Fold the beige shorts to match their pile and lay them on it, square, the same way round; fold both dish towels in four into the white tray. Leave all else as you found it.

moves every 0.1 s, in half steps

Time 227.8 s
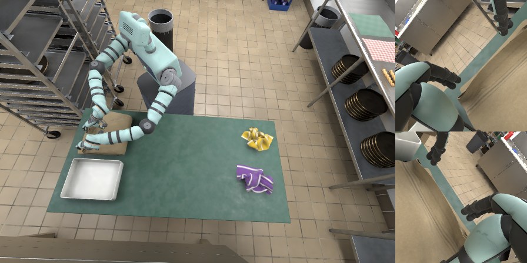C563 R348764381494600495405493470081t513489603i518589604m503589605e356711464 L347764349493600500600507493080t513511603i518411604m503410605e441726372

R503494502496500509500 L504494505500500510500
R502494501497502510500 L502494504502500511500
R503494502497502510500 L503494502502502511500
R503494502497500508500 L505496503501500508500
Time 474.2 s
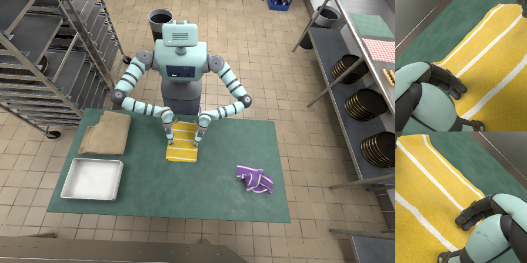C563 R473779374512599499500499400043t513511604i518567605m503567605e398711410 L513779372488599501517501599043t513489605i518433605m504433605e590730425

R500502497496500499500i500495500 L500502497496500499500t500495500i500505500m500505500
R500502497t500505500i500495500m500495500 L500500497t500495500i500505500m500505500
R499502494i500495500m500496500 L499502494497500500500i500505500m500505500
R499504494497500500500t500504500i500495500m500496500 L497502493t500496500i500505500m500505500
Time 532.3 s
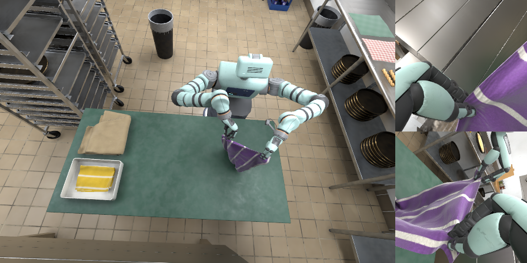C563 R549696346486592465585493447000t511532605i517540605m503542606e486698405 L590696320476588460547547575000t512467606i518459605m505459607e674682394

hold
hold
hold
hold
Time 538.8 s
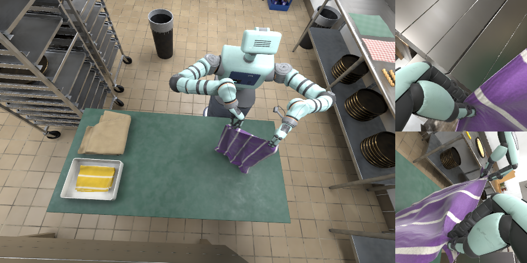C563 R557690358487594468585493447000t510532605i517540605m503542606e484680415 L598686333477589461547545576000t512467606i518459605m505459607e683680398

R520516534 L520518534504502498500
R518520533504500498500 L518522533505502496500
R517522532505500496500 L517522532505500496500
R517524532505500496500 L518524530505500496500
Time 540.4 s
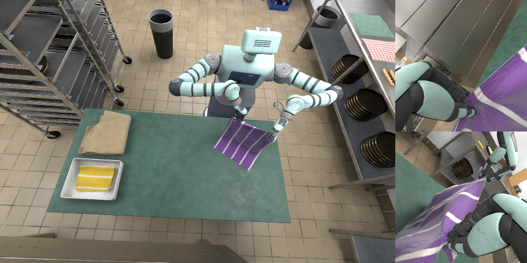C563 R572715382495598480585493447000t510532605i517540605m503542606e482688414 L613712357486596475551529581000t512467606i518459605m505459607e701684412

R514524525504500498500 L513524526508500496500
R513524524504500498500 L514524525505500496500
R513524524505498496500 L513524524505502496500
R513522524505498496500 L513522524507500497500
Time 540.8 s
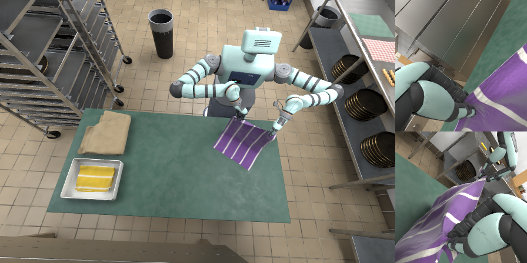C563 R575721387497599483585493447000t510532605i517540605m503542606e483691413 L616718362488597480552523582000t512467606i518459605m505459607e704685415

R513520524504500498500 L512522521508500496500
R511518523504500498500 L511520523
R509518521504500498500 L510518520505500496500
R510518520504500498500 L510516520505500496500
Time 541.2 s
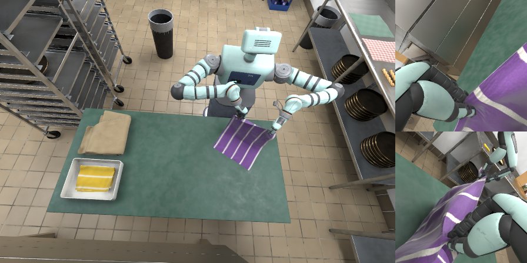C563 R577726392499599486585494447000t510531605i517540605m503542606e485693411 L619723366490598484552518583000t512467606i518459605m505459607e706685417

R509516519504500498500 L509516519505500496500
R509516519 L508516516
R508514516501500498500 L507514515504500498500
L505506511
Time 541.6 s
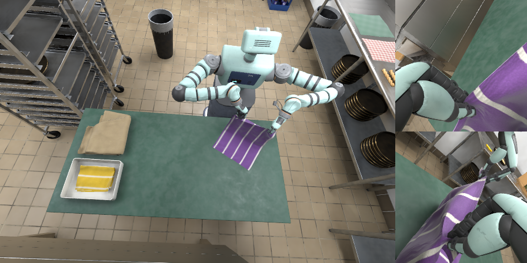C563 R580730396500599488585494447000t510531605i517540605m503542606e486696410 L621727370492599488552514584000t513467606i518459605m505459607e708686419

R499500504501500498500 L501500506
hold
hold
hold
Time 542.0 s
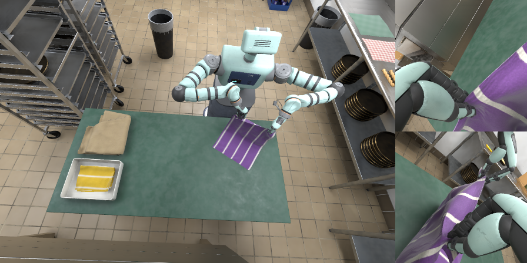C563 R580730396501599489584493447000t510531605i517540605m503542606e486696410 L621728370493599488552514584000t513467606i518459605m505459607e708686419

hold
hold
L497496500
hold
R497498500
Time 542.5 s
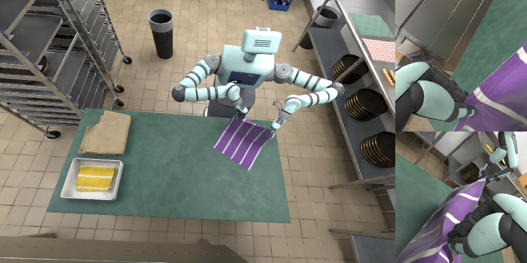C563 R580730396501599489584493447000t510531605i517540605m503542606e486696410 L621727370493599488552514584000t512467606i518459605m505459607e707686419

hold
hold
hold
R498502499501500498500 L497504498501500498500
R496508495 L493510493502500497500
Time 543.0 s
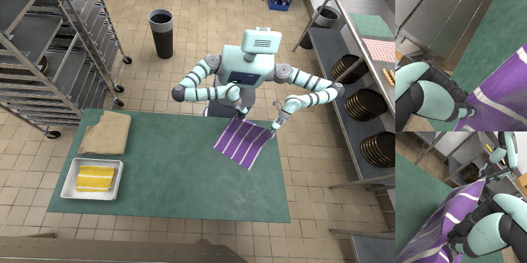C563 R580731395501599489585493447000t510531605i517540605m503542606e485697410 L621728370493599488553514584000t513467606i518459605m505459607e707686418

R493512493504500498500 L490514490505502496500
R493514490505502496500 L490516490505502496500
R493514490505502496500 L489516487505502496500
R491516489505502496500 L488518486506502495500
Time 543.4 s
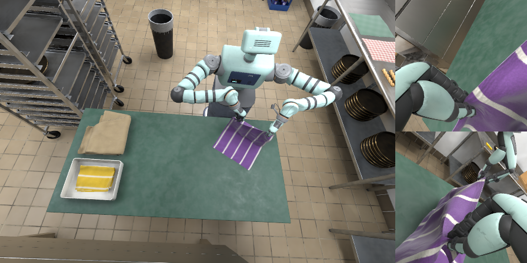C563 R578734393503600493584493446000t510531605i517540605m503542606e484701411 L619732367496600492554509584000t512467606i518459605m505459607e704689414

R490518486505502496500 L489520485508502496500e479506475
R490520486506502495500 L487522484508502496500
R489522485506500495500 L486522482506502495500
R488522482506500495500 L485524480507502493500
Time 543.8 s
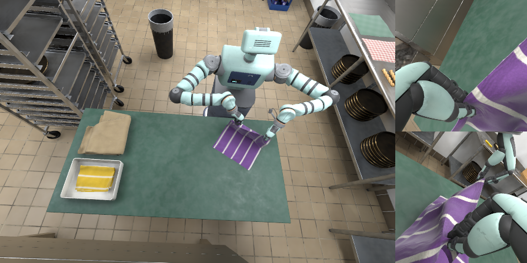C563 R576739389507600498583493445000t510531605i517540605m503542606e481706414 L617738363499600499555502583000t512467606i518459605m505459607e700691408

R487524481505500496500 L485524480509500494500
R484524481505500496500 L483526478509500494500
R484524481505500496500 L483526478510500493500
R483526478505500496500 L482526477510500493500
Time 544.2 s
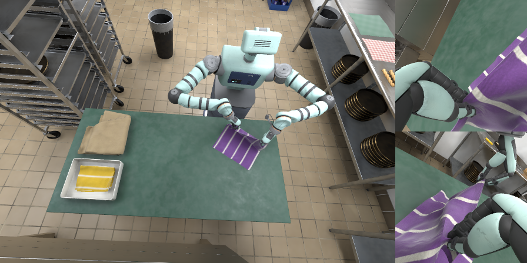C563 R573745385510599502583493445000t510531605i517540605m503542606e479711416 L613744358504600507556492583000t513467606i518459605m505459607e693694402

R481528474505500496500 L482528477510500493500
R480528476505500496500 L482528477510500493500
R482526477 L482526477507500493500
R482528477501500498500 L483526476506500495500
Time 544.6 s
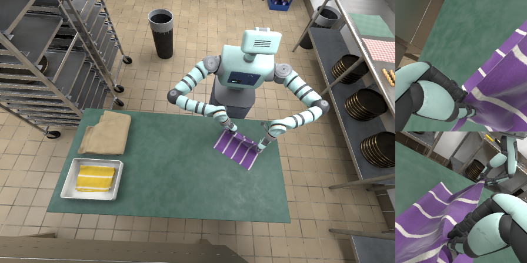C563 R569752379512599506583493445000t510531605i517539605m503542606e477715419 L609751352510598515555482582000t513467606i518459605m505459607e685697396

R483528478 L483528476508500496500
R485528480 L482528477506500495500
R485526480 L483526478506500495500
R483526478501500498500 L483526478506500495500
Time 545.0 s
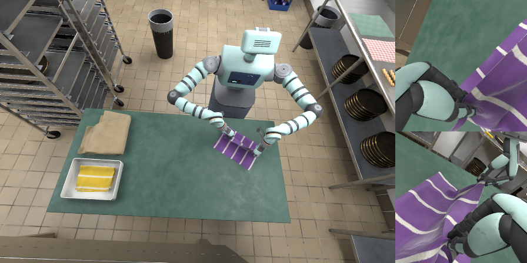C563 R566759374513599506583493445000t510531605i517539605m503542606e477719420 L606758347514597521554475580000t513467606i518459605m505459607e677701392

R485524480 L483526478506500495500
R487524481 L485524480505500496500
R488522482 L487522484505500496500
R487520484499502502500 L489520485505500496500
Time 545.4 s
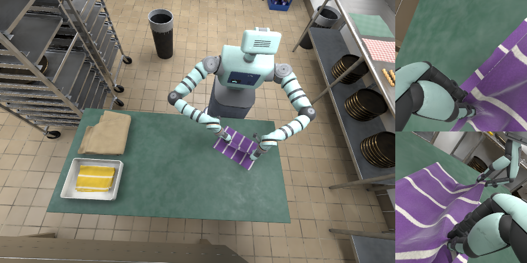C563 R563765369514599507583493445000t510531605i517539605m503542606e478722421 L602764342517595526553469579000t513467606i518459605m505459607e669705389

R487518484 L489518485502500497500
R489518485496500502500 L489516487501500498500
R490516486 L491514489501500498500
R491514489 L493514490502500497500
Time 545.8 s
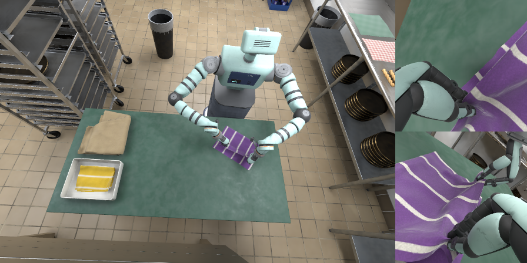C563 R560769365513599506583493445000t510531605i517539605m503542606e478725421 L600768339519594528553466578000t513467605i518459605m505459607e664707388

R493512490499500502500 L494512491
R491510491498500503500 L496508492501500498500
R495504497 L497504498
R500498500
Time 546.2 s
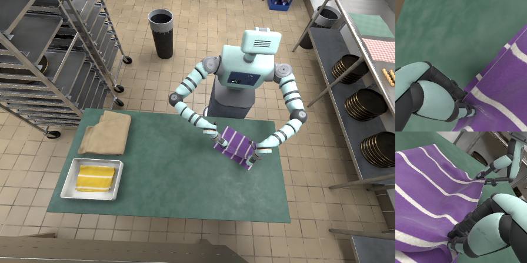C563 R558772362511599505583493445000t510531605i517539605m503542606e479726421 L599771336521593530552464577000t513467605i518459605m505459607e660709387

hold
L502496501
hold
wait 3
R503496502
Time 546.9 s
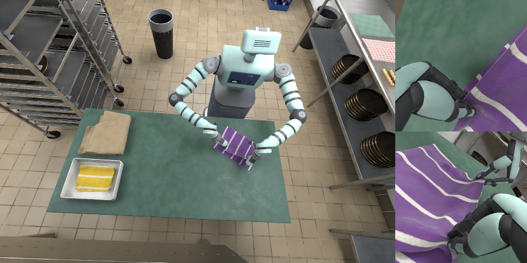C563 R558772362511599505583493445000t510531605i517539605m503542606e479726421 L599771336521593529552464577000t513467605i518459605m505459607e660709387

hold
hold
hold
R499500502 L500500500
R498504499 L500502500
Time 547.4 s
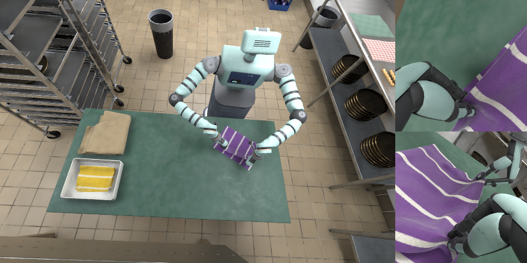C563 R558772362511599505583493445000t510531605i517539605m503542606e479726421 L599771336521593529552464577000t513467605i518459605m505459607e659709387

R500506497497500500500 L498504499
R500506497 L497506498
R497508498496502502500 L498506496
R495510497 L498508496500498503500
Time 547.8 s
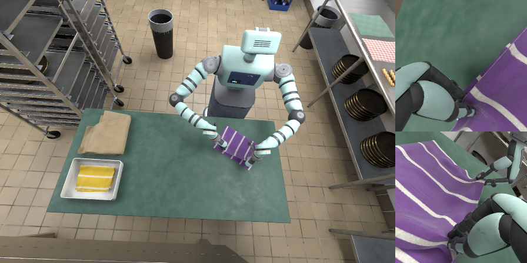C563 R558774361510599503583493444000t510531605i517539605m503542606e479727421 L598773335521593530552464577000t513467605i518459605m505459607e658711387

R498510496497500500500 L497508498
R498510496496500502500 L497506498
R497508498 L500504497
R498504499 L501502498
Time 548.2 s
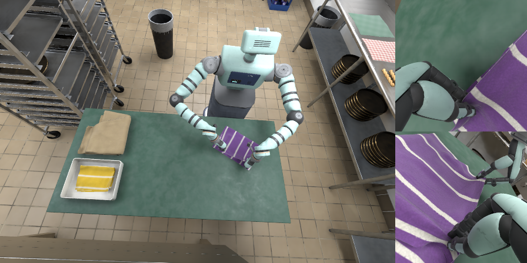C563 R557777360509600501583493444000t510531605i517539605m503542606e480729421 L597775334519593530552464578000t513467605i518459605m505459607e656712387

hold
hold
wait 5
R498498503t504518493i499490496m501496497 L502496501t502480492i498511495m499507495
R497498505t503504497i501506501m500507499 L498496499t501496497i500497500m499494498
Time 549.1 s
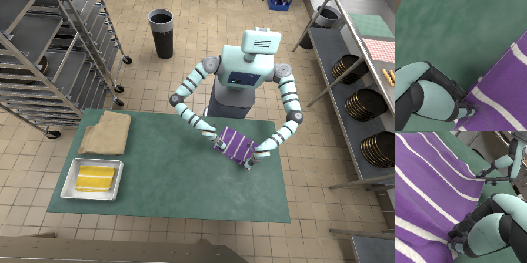C563 R556778360509600501583493444000t510531605i518539605m503542606e480729422 L597775333519593530552464578000t513467605i519459605m504458607e656712387

R495496507t502488500i501518502m501516500 L497496498t500514499i500483501m499484499
R495496507t502482500i500525501m500519500 L497498498t500521499i499476501m500478499
R495496507t502479501i499523499 L497498498t501523500i498478500m500481500
R497496505t501488500i499513499m500511500 L500496497t500513500i499487499m500488499
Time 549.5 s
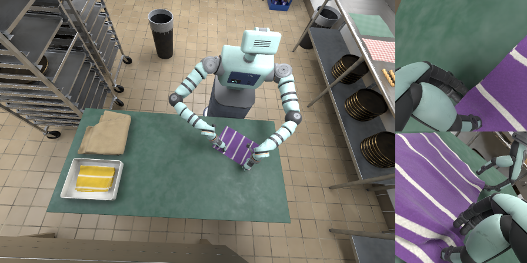C563 R555777361509600501583493444035t513515605i518563606m503561605e479729423 L596776332519593530552464578035t513485605i518437606m503438606e654713387

R497496505 L500496497t500505500
R497498505t500499500i500501500 L497496498i500499500m500498500
R495498507 L497496498t500499500
R495496507 L498496496
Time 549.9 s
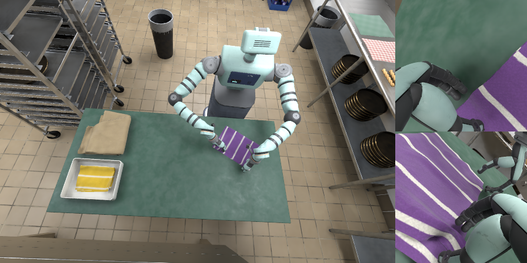C563 R554778361509600501583493444041t513512605i517566605m503566605e478728423 L596776331519593530552464578040t513487605i518434606m503434605e652713386

R497496505 L497496498
R497498505 L498496499
R495498507 L500498497
L500498497
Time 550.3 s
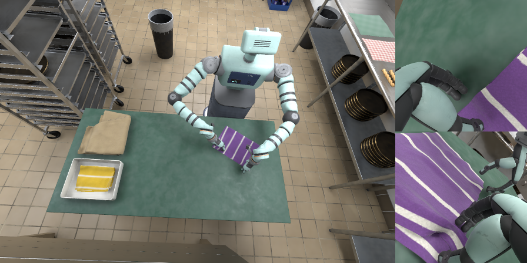C563 R553778362509600501583493444041t513512605i517566605m503566605e477728424 L595776330519593530552464578040t513487604i518434606m503434605e651713386

R499496504 L498496499
R499494504 L499494502
R500488503 L498488499
R500478503499500502500 L497480498497500500500
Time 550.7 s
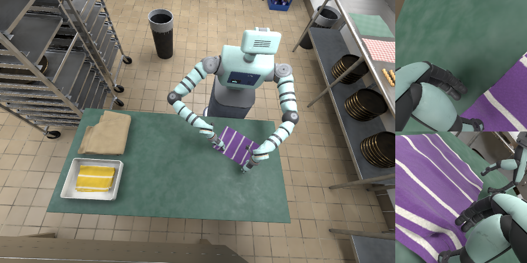C563 R553776363509600501583493444041t513512605i517566605m503566605e476728425 L594774329519593530552464578040t513487604i518434606m503434605e650713386

R500472503 L497474498496500502500
R502472501499502502500 L498472499496500502500
R502470501 L498470499493500503500
R500468503499500502500 L500470500492498504500
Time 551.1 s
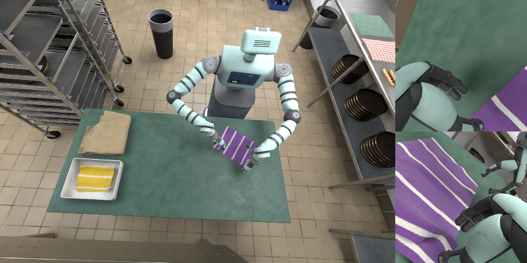C563 R552770362508600500582493444041t513512605i517566605m503566605e475724424 L593769328518595526552469579040t513487604i518434606m503434605e651710386

R500466503498502503500 L503470502492498504500
R500466503498504503500 L504470505491496506500
R499466504499506504500 L505468506490496507500
R498468506499506504500 L504470508490496507500
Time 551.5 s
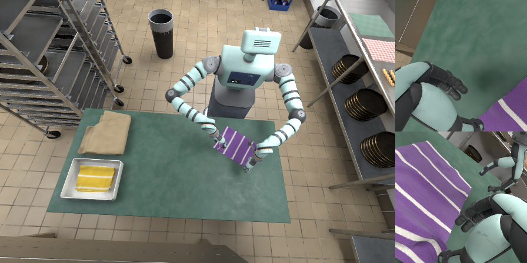C563 R552763363505600498581495441041t513512605i517566605m503566605e474720423 L594763328513597519551477583040t513487604i518434606m503434605e657707386

R497468505500506503500 L504472508491496506500
R495472507500506503500 L504474508491496506500
R495474507499506504500 L506476509491496506500e520486502
R495476507 L506480509494498505500
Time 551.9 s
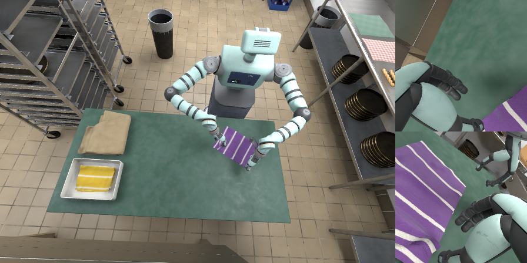C563 R551758364502600498578497438041t513512605i517566605m503566605e473716423 L594758330508599513550485586040t513487604i518434606m503434605e663704387

R499484504500502500500 L504486508
hold
hold
hold
hold
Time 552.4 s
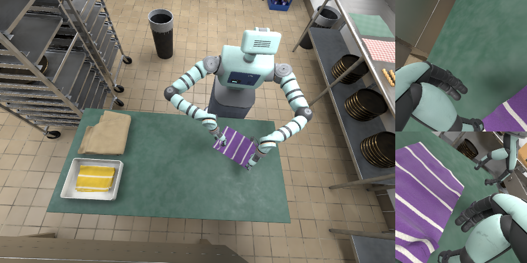C563 R550757364503600498578497437041t513512605i517566605m503566605e473714423 L595757330507599512550486586040t513487604i518434606m503434605e664703387

R503500500 L503500507
R507504497498500499500 L503504510497500500500
R511508495497498498500 L504508515496500502500
R513510492496498495500 L505510521
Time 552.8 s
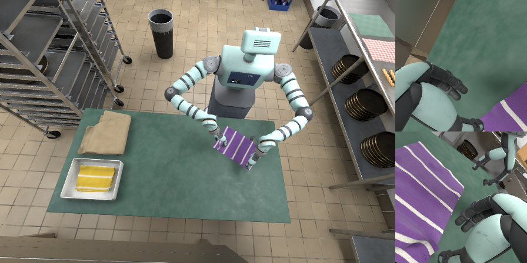C563 R551758363503600497578496437041t513512605i517566605m503566605e473716423 L595758331507599511550487586040t513487604i518434606m503434605e666704388

R514514490496498495500 L505514523496500502500
R514518490496496495500 L507520525496502502500
R514520490495496494500 L507522525495502504500
R514522490495496494500 L505524523495502504500
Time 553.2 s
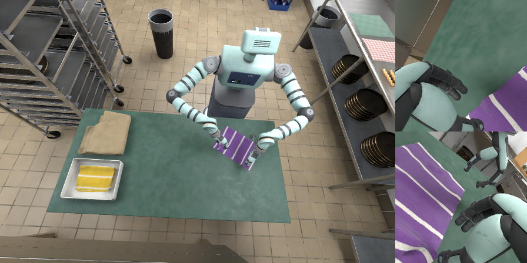C563 R555763360508599494579490440041t513512605i517566605m503566605e475721422 L596763336505600507551491586040t513487604i518434606m503434605e671706389

R513526492495496494500 L504526522495502504500
R509526494495496494500 L505530521495502504500
R507526497495496494500 L504530515495500504500
R504526501495498494500 L503528510496500502500
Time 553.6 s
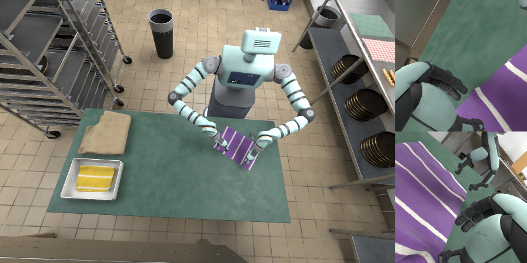C563 R557769358513599491581484443041t513512605i517566605m503566605e477727423 L597770340502600503552496585040t513487604i518434606m503434605e674711391

R502526501495498497500 L501526508496502502500
R502524501497498498500 L500526507
R503520502 L501524506497500500500
R500516503500498497500 L501520506496500502500
